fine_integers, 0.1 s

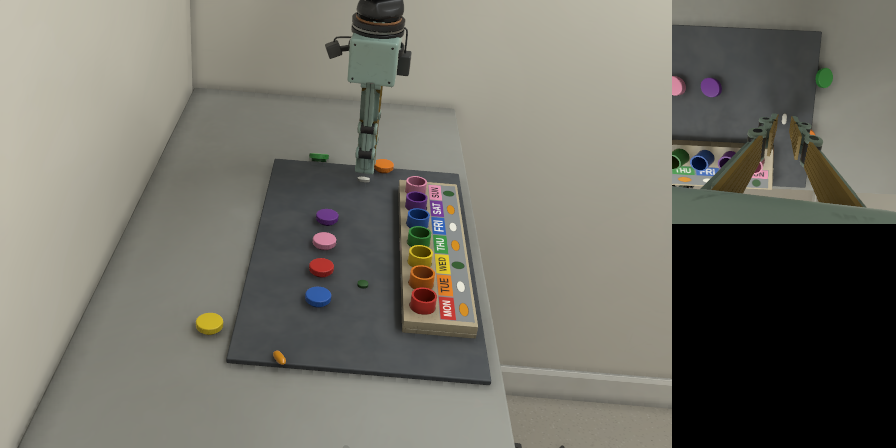R 816 -237 63, -1 1 -100, 47 -88 -1, 25. Base. Camera 103 904 766, 47 -70 -54, -80 -59 7
81569,-23669,6267,-30361,-7634,163,2472,0,0,0

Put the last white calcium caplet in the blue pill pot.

81599,-23680,5578,-30375,-7944,6,2472,4,-1,-4
